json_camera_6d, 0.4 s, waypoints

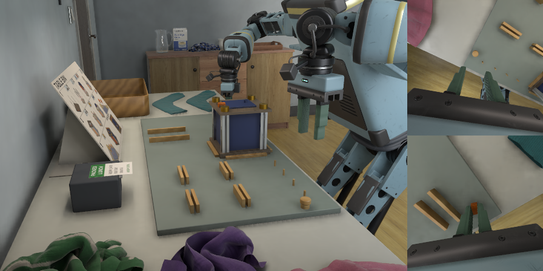R 104 -104 1586, 3 95 32, 22 -32 92, 12. L 223 -11 801, 2 95 33, -44 -28 85, 38. Base. Camera 449, -2 -95 -32
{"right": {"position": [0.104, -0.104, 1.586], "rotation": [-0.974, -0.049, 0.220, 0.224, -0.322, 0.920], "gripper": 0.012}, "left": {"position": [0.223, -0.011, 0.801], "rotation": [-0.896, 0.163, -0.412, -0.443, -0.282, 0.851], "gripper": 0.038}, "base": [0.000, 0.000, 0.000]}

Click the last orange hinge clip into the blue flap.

{"right": {"position": [0.104, -0.118, 1.580], "rotation": [-0.974, -0.049, 0.220, 0.224, -0.322, 0.920], "gripper": 0.000}, "left": {"position": [0.223, -0.011, 0.801], "rotation": [-0.896, 0.163, -0.412, -0.443, -0.282, 0.851], "gripper": 0.038}, "base": [0.000, 0.000, 0.000]}
